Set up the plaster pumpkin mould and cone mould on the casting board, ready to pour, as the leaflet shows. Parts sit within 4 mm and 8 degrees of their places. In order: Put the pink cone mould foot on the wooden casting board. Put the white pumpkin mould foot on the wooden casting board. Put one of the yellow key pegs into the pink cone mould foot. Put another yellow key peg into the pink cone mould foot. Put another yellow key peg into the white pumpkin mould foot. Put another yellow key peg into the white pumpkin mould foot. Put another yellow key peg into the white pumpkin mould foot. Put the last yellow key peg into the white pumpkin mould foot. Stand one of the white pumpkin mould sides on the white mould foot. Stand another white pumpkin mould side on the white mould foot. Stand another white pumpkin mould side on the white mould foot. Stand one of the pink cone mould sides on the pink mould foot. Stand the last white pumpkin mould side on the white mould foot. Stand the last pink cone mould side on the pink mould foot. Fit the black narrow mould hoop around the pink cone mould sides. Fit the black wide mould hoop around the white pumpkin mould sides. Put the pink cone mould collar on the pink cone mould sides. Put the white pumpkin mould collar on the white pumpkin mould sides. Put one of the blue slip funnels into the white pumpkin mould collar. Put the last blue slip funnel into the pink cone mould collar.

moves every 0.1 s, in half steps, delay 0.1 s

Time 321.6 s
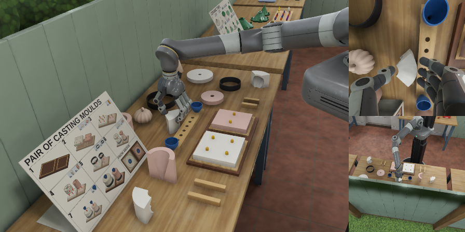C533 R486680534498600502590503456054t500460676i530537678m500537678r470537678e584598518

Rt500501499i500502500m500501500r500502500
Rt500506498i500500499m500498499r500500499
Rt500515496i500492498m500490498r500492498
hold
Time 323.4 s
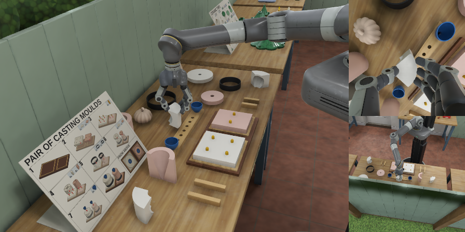C533 R490669529497600500598503521043t500468675i530529677m500534679r470529677e590588524

R517482481498438500500
R517484479498438500500e514478511
R519486479500438498500e514480509
R519486477500438498500e512482507
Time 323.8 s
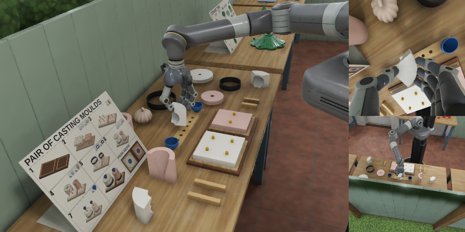C533 R493666525497600499580503560043t500468675i530529677m500534679r470529677e593584526

R519488477498438500500
R519490479498438500500
R519490479500438500500
R519490477500438498500e510476506
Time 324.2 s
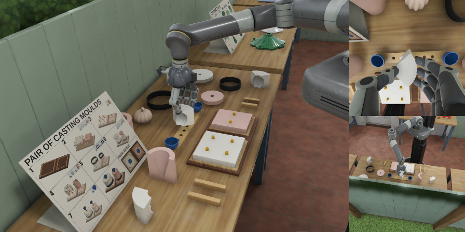C533 R498664519498600498537503593043t500468675i530529677m500534679r470529677e596578528

R519490477498438498500e506482504
R519492477498440500500
R519492477500440500500
R521492477500438500500
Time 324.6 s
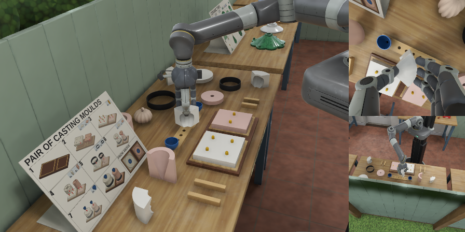C533 R502662514500600497491503600043t500468675i530529677m500534679r470529677e598573529

R519492477500438498500e508476504
R519494477500438498500e502480502
R519494475498438498500e506478502
R519494477498438500500e506478502
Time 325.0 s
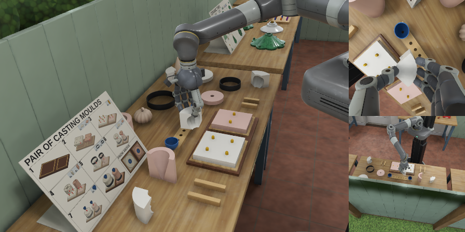C533 R507661509502600498445503584043t500468675i530529677m500534679r470529677e599567530

R521496475500438500500e506476502
R519496477500438500500e502478502
R519496477500440498500
R521496475500440498500
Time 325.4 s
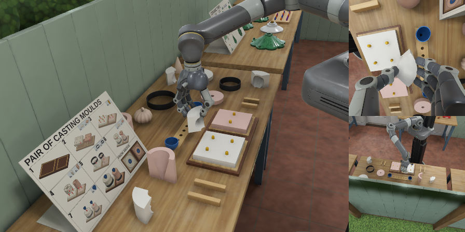C533 R511660504503600499413503549043t500468675i530529677m500534679r470529677e600562530

R521496475500438500500e504476500
R519496477498438500500e504482500
R519496477498438500500e504482500
R521498475500438500500e500478498
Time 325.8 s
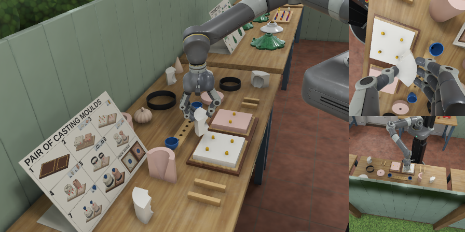C533 R515660498503600500400503503043t500468675i530529677m500534679r470529677e601558530

R521498475500438500500e500478498
R519498475500438498500e498478498
R519498477500438498500
R521500477500440500500
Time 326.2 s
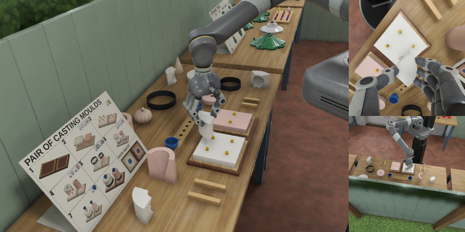C533 R520660493503600502410504456043t500468675i530529677m500534679r470529677e600552529

R521500475500440500500e502482498
R521500477500438500500
R519500477500438500500
R519500477500438500500e500478496
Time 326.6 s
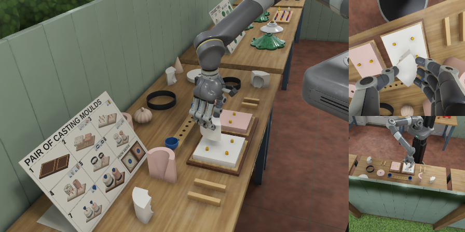C533 R524660488502600503441504419043t500468675i530529677m500534679r470529677e600547529

R521500475498438500500t500511497i500495499r500496500e502480496
R521500477500438500500e500480496
R521502477500440500500e498484496
R521504475500440500500e498484496
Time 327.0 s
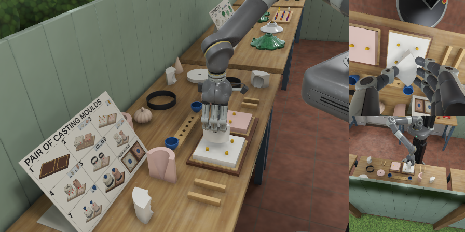C533 R529661482500600504485503401043t500468675i530529677m500534679r470529678e600543528

R521504475500438500500e494480494
R521506473500440500500e492482494
R521510473500450500500e490490494
R521514477500464500500e492498496
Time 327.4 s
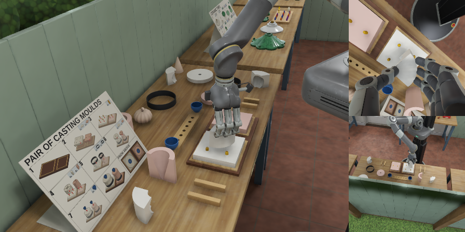C533 R534663477498600504529504404043t500468675i530529677m500534679r470529678e599540527

R513510487498482500500
hold
R500498500500500500500
hold
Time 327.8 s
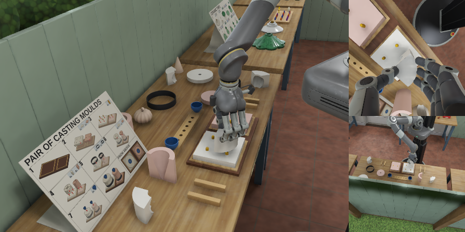C533 R535664475498600503537503407043t500468675i530529677m500534679r470529678e599540527

hold
hold
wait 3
R500502500
R502506500498500498500
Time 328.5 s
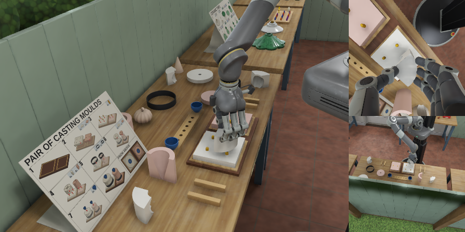C533 R535664475498600503537504407043t500468675i530529677m500534679r470529678e598540527

R502508500496498496500
R500510502496498498500
R500510500498500498500
R500510500
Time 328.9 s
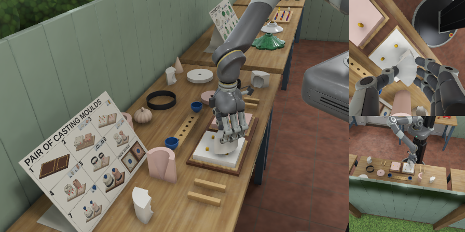C533 R535667475500600501537501407043t500468675i530529677m500534679r470529678e598542527

R500510500
R500510500
R502508500
R500508500
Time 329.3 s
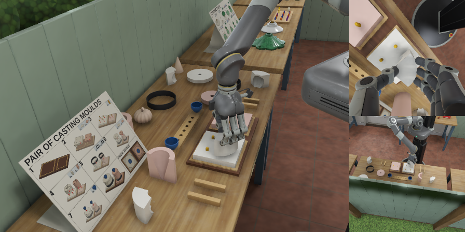C533 R535669475501600501537501407043t500468675i530529677m500534679r470529678e597544527

R500508500
hold
hold
hold
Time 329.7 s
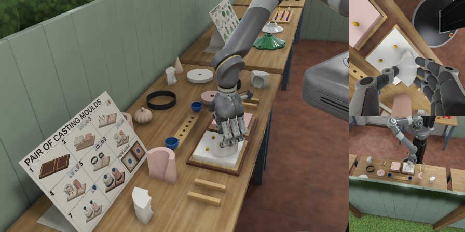C533 R535670475500600501537501407043t500468675i530529677m500534679r470529678e596544527

R500502500t500505499i500498500m500494499r500498500
Rt500499500i500499500m500499500r500499500
R500504500t500498500i500502500m500502500r500502500
R500504500t500498500i500503500m500503500r500503500
Rt500497500i500504500m500504500r500504500
Rt500494500i500508500m500506500r500508500
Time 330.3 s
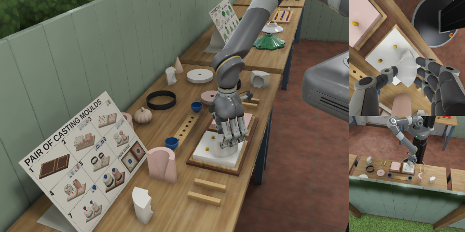C533 R535671475500600501537501407049t500465676i530532678m500537679r470532678e596545527

Rt500494500m500502499
hold
R500496500t500496500i500504500m500501499r500504500
R498484498t500496500i500504500m500502500r500504500
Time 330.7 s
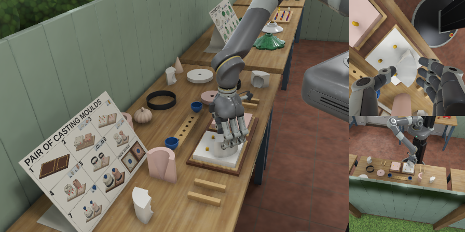C533 R535671475500600501537501407056t500460676i530538678m500539678r470538678e596545527

R490470492498504500500r500503500e506490500
R467472474498516500500e480504495
R444482455500530500500e449516488
R421488438502546500500e421530476
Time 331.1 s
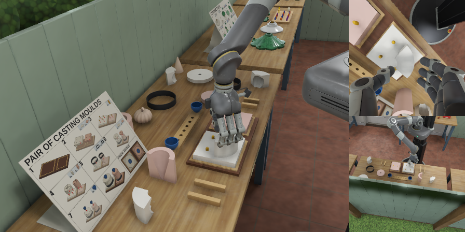C533 R528665470500600500525500403061t500457676i530541678m500541678r470541678e591545525

R407492428502558500500e405538466
R403496423502562500500e400544457
R403498423502562500500e402544449
R403502423500560502500e407542442
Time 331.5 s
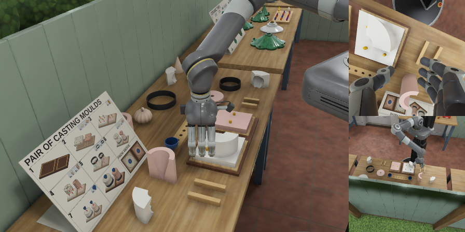C533 R507664453501600502479502402061t500457676i530541678m500541678r470541678e570554516

R403504425500560502500e413540436
R401504425502562502500e415540428
R403506423502562502500e421544424
R403510423500562502500
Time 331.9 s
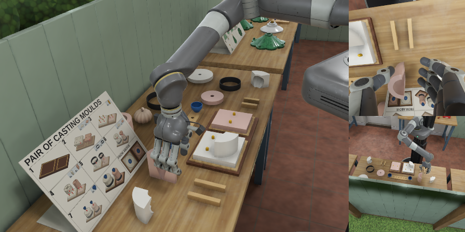C533 R486665436502600502437503423061t500457676i530541678m500541678r470541678e551563500

R405514428500560502500
R409516432502556502500e444538411
R421522440502548502500e452540414
R446524459500530502500e471534439
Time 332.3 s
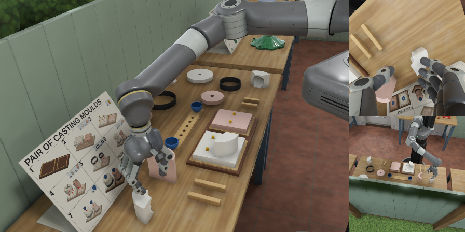C533 R466669421504600502410504457061t500457676i530541678m500541678r470541678e537571479

R469522479500514504500e486522465
R484512493
hold
hold
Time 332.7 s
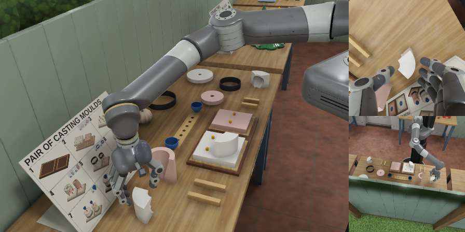C533 R462672418503600502407504463061t500457676i530541678m500541678r470541678e535574474

hold
hold
hold
hold
R502510500500502500500
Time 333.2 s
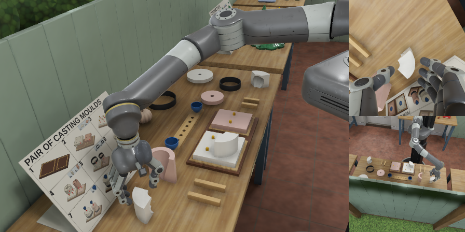C533 R462672418503600502407503462061t500457676i530541678m500541678r470541678e535574475

R504522500
R502530500
R500530502498500498500
R500524500
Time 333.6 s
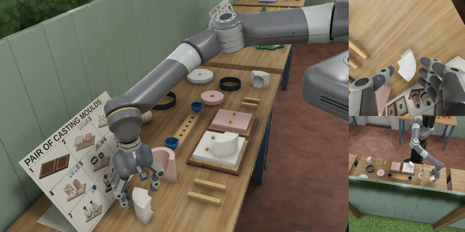C533 R462677418503600501407503463061t500457676i530541678m500541678r470541678e535577473

R500516500500500500500
R500506500
hold
R502500500
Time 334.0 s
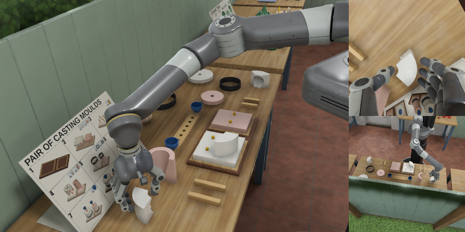C533 R462680418504600501407504463061t500457676i530541678m500541678r470541678e535579473

hold
Rt500504500i500496500m500496500r500496500
Rt500512500i500489500m500488500r500488500
Ri500489500m500488500r500488500
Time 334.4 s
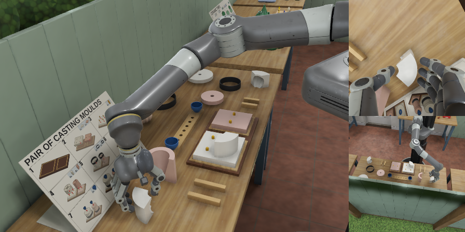C533 R462680418503600501407504463054t500460676i530537678m500537678r470537678e535579473

Rt500503500i500499500m500499500r500499500
Rt500500499i500503500m500501499r500503499
Rt500505498i500501499m500498498r500501499
Rt500510497i500496499m500494499r500496499
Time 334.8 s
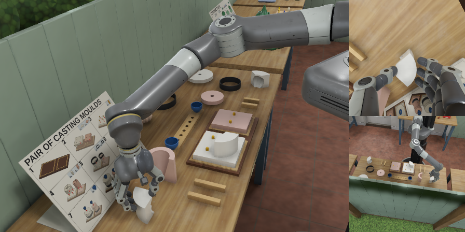C533 R462680418503600501407504463047t500465675i530535677m500535678r470534677e535579473

Rm500495499
Rt500511498i500494500m500491499r500494500
Rm500489498r500495499
Rt500510498i500495500m500488498r500494499
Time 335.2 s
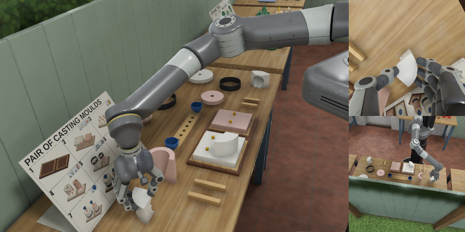C533 R462680418503600501407504463044t500468675i530530677m500535678r470530677e535579473

Rm500487498
Rt500511497i500496499
R500496500
R500480502e504496508
R502460504
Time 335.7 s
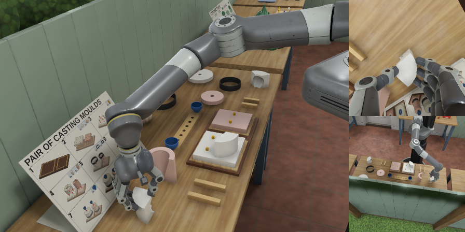C533 R462680418504600501407504463043t500468675i530529677m500534678r470529677e535578474

R508434510
R515414521
R526410533e524444553
R536418546
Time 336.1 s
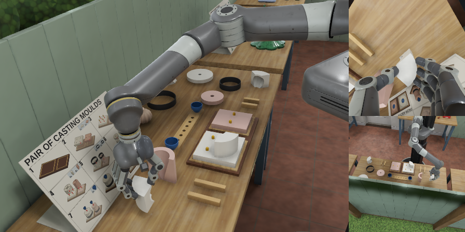C533 R464664421503600501407503463043t500468675i530529677m500534678r470529677e538568482

R543430558
R551442566
R555454573e555464571
R559464577e561478571
